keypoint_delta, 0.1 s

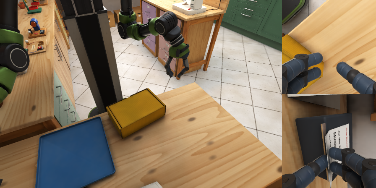R -463 535 24, 35 57 -74, 25 -82 -52, 0, tips 0 -7 146, 12 8 147, -12 7 147. L 148 449 606, -6 99 -16, 94 0 -33, 20, tips 0 19 145, 12 -17 146, -12 -18 146. Base. Camera 1407, -3 69 72, 100 5 0

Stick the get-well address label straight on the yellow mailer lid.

R500478503500501500500501500t500516491i500488494m500485493 L500500500496500502505500499i500500500m500500500 B500500500
